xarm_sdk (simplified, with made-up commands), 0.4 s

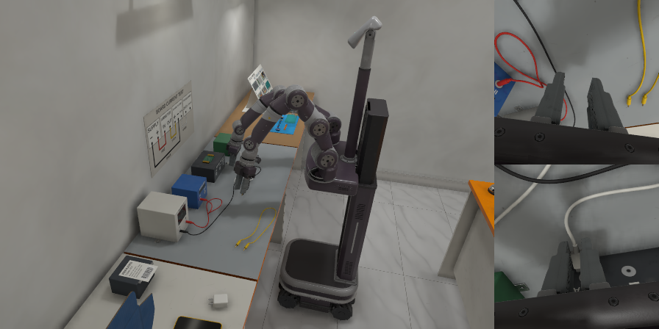R 558 -8 847, 17 0 -99, 0 100 0, 15. L 412 349 930, 16 23 -96, -82 57 0, 31. Base. Camera 48 1699 1869, 21 -84 -50, -97 -25 2
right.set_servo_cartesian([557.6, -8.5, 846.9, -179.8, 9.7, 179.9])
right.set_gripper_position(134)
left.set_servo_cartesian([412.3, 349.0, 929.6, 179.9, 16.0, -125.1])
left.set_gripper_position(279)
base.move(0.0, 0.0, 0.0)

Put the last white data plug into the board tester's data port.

right.set_servo_cartesian([570.4, -5.4, 845.8, -180.1, 10.0, 179.9])
right.set_gripper_position(0)
left.set_servo_cartesian([412.1, 348.5, 929.8, 179.9, 16.0, -125.1])
base.move(-0.1, 0.0, 0.0)
